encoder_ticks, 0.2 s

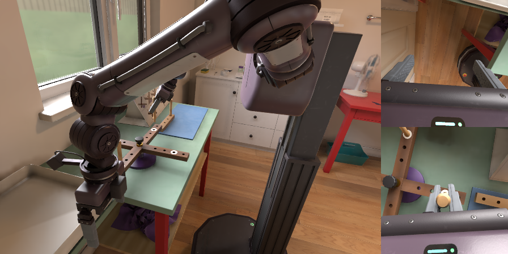R joints 98 41 -111 117 -58 -28 148, 508 -111 177, 49 10 -87, 21 -98 1, 13. L joints -38 118 9 100 -55 16 116, 424 464 155, 0 0 -100, 0 -100 0, 110. Torso joints 769. Base. Camera 212 782 568, 11 -89 -45, -98 -16 7
3164,2520,781,3377,1390,1729,3729,13,1620,3387,2148,3182,1424,2232,3371,110,769,0,0,2048

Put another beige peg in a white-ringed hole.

3151,2515,779,3370,1407,1721,3719,0,1621,3387,2147,3184,1424,2232,3372,110,769,0,0,2048
